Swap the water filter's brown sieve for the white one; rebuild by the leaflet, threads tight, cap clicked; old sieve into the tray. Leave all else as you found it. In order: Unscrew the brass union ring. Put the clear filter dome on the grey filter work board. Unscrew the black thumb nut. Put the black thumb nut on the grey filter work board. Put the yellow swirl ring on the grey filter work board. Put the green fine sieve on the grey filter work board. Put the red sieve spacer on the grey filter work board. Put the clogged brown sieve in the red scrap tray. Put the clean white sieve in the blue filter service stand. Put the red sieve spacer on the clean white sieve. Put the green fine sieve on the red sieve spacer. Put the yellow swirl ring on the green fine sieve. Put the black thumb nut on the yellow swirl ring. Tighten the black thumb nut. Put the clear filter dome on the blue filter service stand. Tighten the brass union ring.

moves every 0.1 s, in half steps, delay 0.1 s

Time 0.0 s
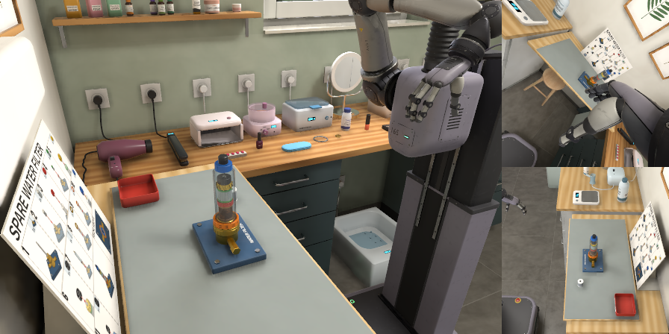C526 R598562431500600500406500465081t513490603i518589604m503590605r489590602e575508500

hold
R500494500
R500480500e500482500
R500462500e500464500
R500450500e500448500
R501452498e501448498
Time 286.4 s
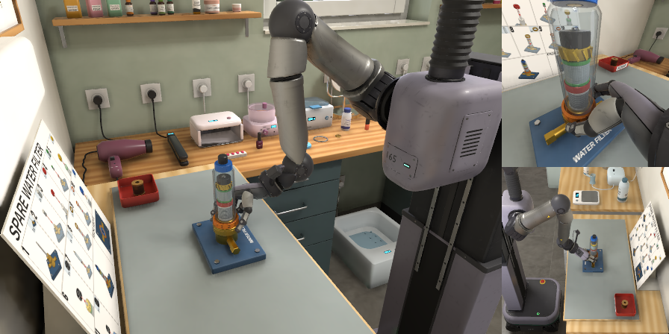C526 R489619418458568440418500558051t513507604i520571605m505570605r492536547e524519441

R506498497498540502500t505544486i497476495m499477493
R507498495500546502500i497476495
R507498495500550502500
R507498495500552500500t506541488i498477496m500479494
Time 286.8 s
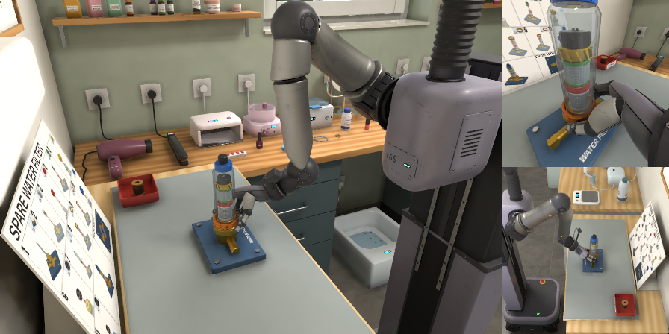C526 R489619418447567448430500571050t512508605i520570605m505570605r492536547e524519438

R507498495500552500500t506537490i498480497m500481495
R507498495500552500500t506533492i498482497m500483495
R507498495500552502500t506530494i497484498m499485496
R505498495500544502500t506528495i497485498m499486497
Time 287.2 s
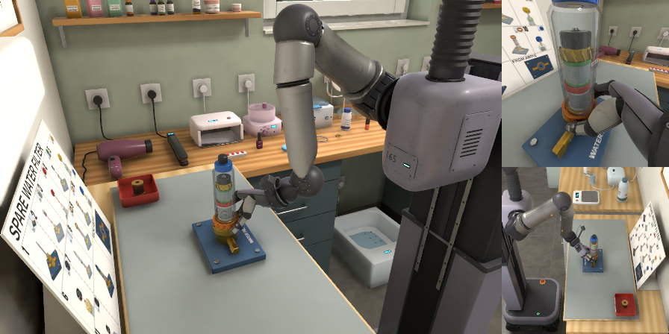C526 R489619418436568463451500587050t512508605i521570605m506570605r492536547e525521434

R503500494500534502500t507527495
R501500494500526500500t509529494i498484498m499484496
R500500500500494500500t510531494i498483498m499482495
Rt510531494
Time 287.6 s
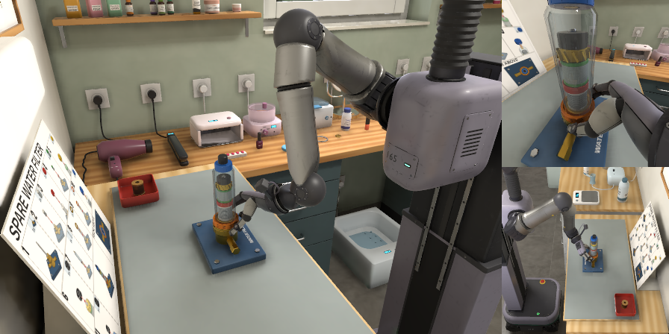C526 R490619418430567476468501595050t510508604i520570605m505571606r492536547e525523432

hold
Rm499484496
hold
R497498496500504500500t508542487i498478495m499480494
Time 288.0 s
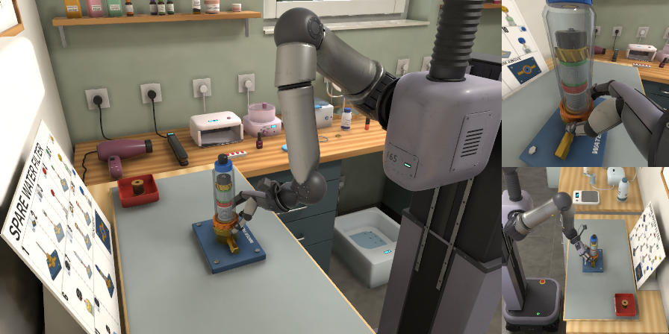C526 R490619418432567472463500593050t512507604i520570606m505570605r492536547e525522433

R499498496500512500500t509544486i498477495m500479494
R499498494500522502500
R499498492500532502500t509543486
R497498490500542502500t509541488i498479496m500481495
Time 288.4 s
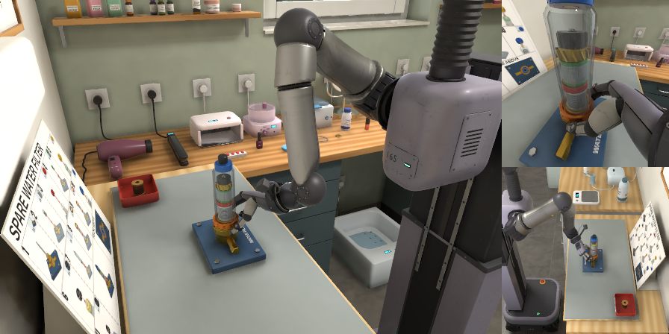C526 R490619418431568475466500594049t512508604i520570605m505569605r492536547e525523432

R500500498500500500500t510536491i498481497m499483496
Rt512535491
Rm499482495
R498500500
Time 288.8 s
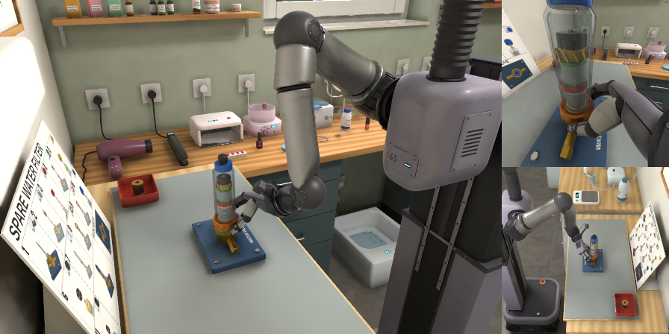C526 R490619418429568479472500596049t511509604i520571605m505570605r492536547e525523432

hold
Rt509533492i497481497m500484496
Rt505516498i498491499m500492498
Rt499500500i501500500m499500500
Rt500498500i501502500m500502500
Rt501498500i500503500m500503500
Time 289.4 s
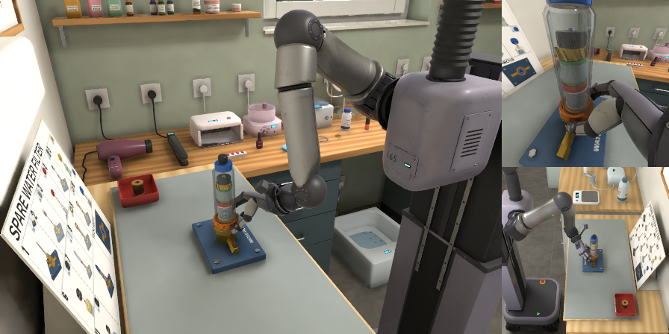C526 R490619418430568478469500595051t512507604i520571605m505570605r492536547e525523431

Rt501497500i500504500m500504500
Rt501491499i500508500m500509500r500499502
Rt501485499i500515499m500516500r500499504
Rt501485499m500515500r500499504
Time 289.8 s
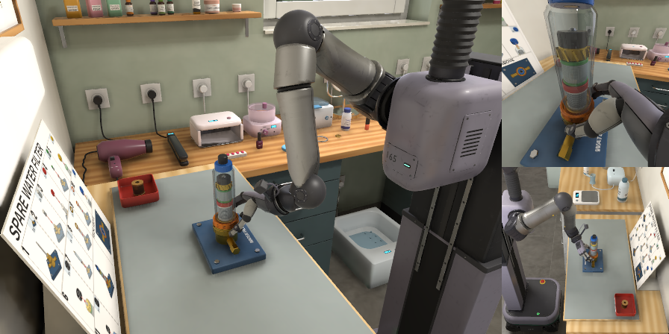C526 R490619418430568478470500595060t512503604i521576606m505575605r492536547e525523432

Rt500491499r500499505
Rr500499504
Rr500499504
hold
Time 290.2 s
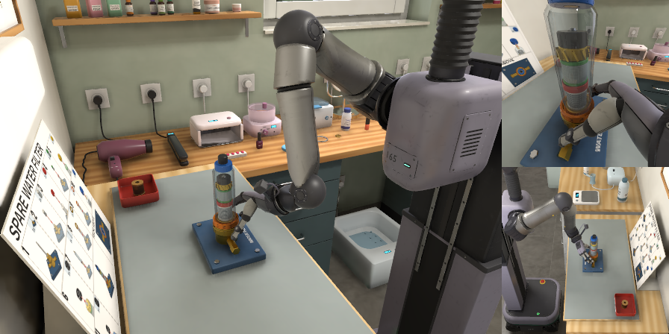C526 R490619418430568478470500595081t512489603i520589604m505590605r492534554e525523432

Rt500501500
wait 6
R502496500
R500494500500488500500
R497494504500468500500
R493496507500438502500
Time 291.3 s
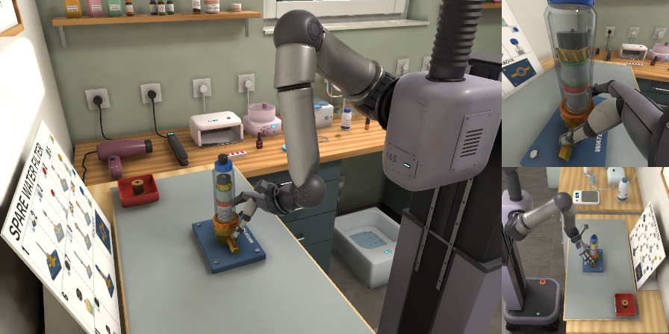C526 R490619418430568477469500595081t512490603i520589604m505590605r492534555e525523432

R490496511500412502500e509470525
R490496511500394500500
R490496511500386500500
R490498511500384498500
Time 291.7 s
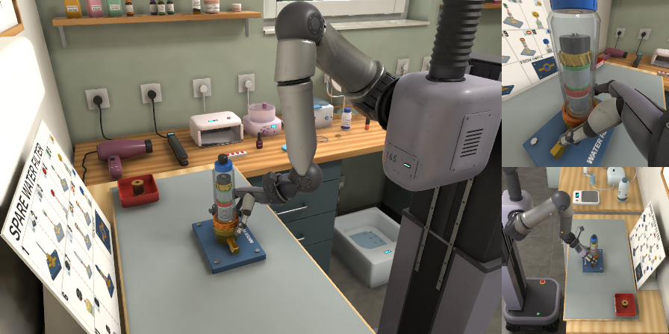C526 R488618418446567448430499571081t512490603i520589604m505590605r492534555e525518438

R488496515498382498500
R485494518498382500500e474496622
R483490524500382500500e480502602
R477486537502384502500e484510556
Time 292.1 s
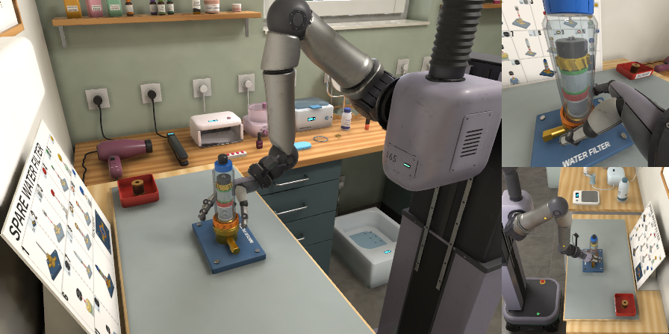C526 R487617419481566427403500526081t512490603i520589604m505590605r492534555e522517451

R469480548504386503500e483520522
R463472568504396501500e480528514
R458460591504408499500e477532521
R457448615504430497500
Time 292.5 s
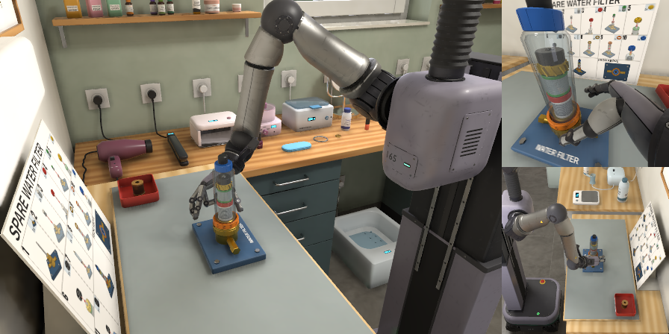C526 R482613426528566430408498461081t512490603i520589604m505590605r492534555e519520458

R457440629504452497500
R462442620502472498500
R471450597502484498500
R481466564
